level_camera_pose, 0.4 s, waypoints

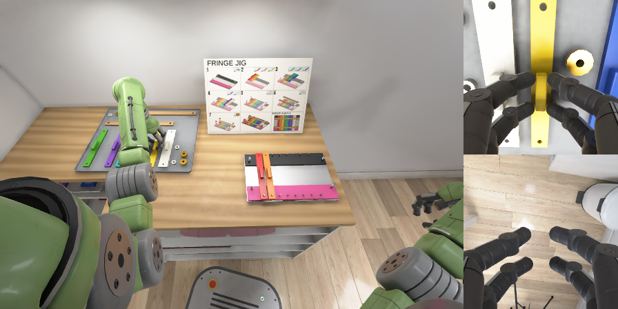R 562 561 190, 0 100 -1, -20 1 98, 18, tips 18 -17 147, 18 17 146, -18 17 146, -18 -17 146. L -315 625 513, 0 100 0, -100 0 1, 11, tips 18 14 147, 18 -13 147, -18 -14 147, -18 14 147. Base. Camera 656, 0 81 59, 100 0 0
R641640298500600499480501598018t500500500i500500500m500500500r500500500 L421656378500600500400500501011t500500500i500500500m500500500r500500500 B500500500

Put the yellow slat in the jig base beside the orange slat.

R641640298500600500480500598018 L421656378500600500400500501000t500491497i500513495m500513496r500488496
